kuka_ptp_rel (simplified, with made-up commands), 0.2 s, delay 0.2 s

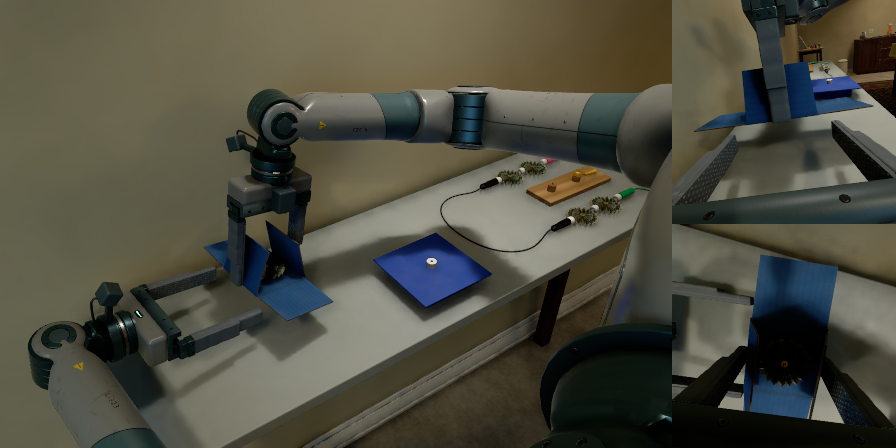R joints 71 27 -70 95 -103 90 73, 642 -77 78, 4 20 -98, -18 -96 -21, 100. L joints 39 6 -11 64 -89 95 -80, 655 -7 59, -18 -96 -20, -98 18 0, 128. Torso joints 679. Base. Camera 109 374 640, 52 -63 -57, -78 -62 -3

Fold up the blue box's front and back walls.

R: GRIP(92.7)
L: PTP_REL {A1 -0.11, A2 -1.24, A3 -1.08, A4 -0.47, A5 -0.52, A6 -1.29, A7 -0.30}
